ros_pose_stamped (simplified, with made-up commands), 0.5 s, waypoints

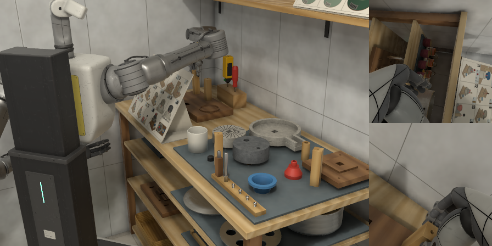R 802 -222 939, -1 0 -100, 70 71 0, 23, tips 15 29 134, 26 68 136, 8 68 136, -11 47 60. L 295 62 749, 20 -85 49, -84 11 53, 104, tips 9 10 133, 25 -112 135, 6 -113 135, -11 -113 131. Base. Camera -1194 -910 1520, 87 33 -37, 34 -94 -3
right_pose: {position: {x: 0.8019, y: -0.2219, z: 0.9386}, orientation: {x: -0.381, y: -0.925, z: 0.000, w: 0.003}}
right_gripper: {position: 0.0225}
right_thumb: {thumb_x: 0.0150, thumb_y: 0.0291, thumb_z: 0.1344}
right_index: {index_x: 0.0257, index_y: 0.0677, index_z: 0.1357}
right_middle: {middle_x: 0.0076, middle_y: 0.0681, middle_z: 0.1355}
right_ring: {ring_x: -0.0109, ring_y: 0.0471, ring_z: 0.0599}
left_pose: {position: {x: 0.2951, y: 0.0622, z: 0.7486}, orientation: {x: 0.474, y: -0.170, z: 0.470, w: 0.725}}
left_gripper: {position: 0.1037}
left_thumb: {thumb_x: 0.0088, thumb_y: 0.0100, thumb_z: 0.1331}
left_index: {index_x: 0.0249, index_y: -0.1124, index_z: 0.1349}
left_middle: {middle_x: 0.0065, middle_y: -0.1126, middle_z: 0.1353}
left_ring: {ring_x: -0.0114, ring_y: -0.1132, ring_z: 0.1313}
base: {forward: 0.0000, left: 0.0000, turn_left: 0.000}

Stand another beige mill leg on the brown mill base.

right_pose: {position: {x: 0.8022, y: -0.2225, z: 0.9254}, orientation: {x: -0.381, y: -0.925, z: 0.000, w: 0.003}}
right_gripper: {position: 0.0078}
right_thumb: {thumb_x: 0.0160, thumb_y: 0.0522, thumb_z: 0.1274}
right_index: {index_x: 0.0240, index_y: 0.0560, index_z: 0.1317}
right_middle: {middle_x: 0.0061, middle_y: 0.0564, middle_z: 0.1305}
right_ring: {ring_x: -0.0109, ring_y: 0.0465, ring_z: 0.0603}
left_pose: {position: {x: 0.2951, y: 0.0623, z: 0.7485}, orientation: {x: 0.474, y: -0.170, z: 0.470, w: 0.725}}
left_thumb: {thumb_x: 0.0088, thumb_y: 0.0099, thumb_z: 0.1331}
left_index: {index_x: 0.0249, index_y: -0.1125, index_z: 0.1348}
